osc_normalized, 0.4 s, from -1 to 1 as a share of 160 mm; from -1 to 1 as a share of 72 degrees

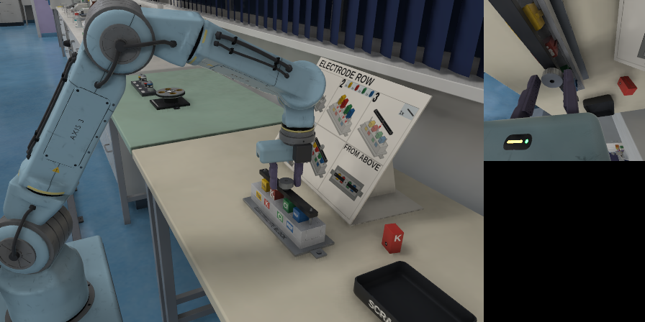R 557 -109 96, 0 0 -100, 98 -21 0, 39. Base. Camera 153 -727 484, 38 82 -43, 91 -42 -1

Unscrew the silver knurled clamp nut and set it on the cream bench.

[-0.060, -0.069, -0.002, 0.000, 0.002, -0.672, -0.08, 0.000, 0.000, 0.000]
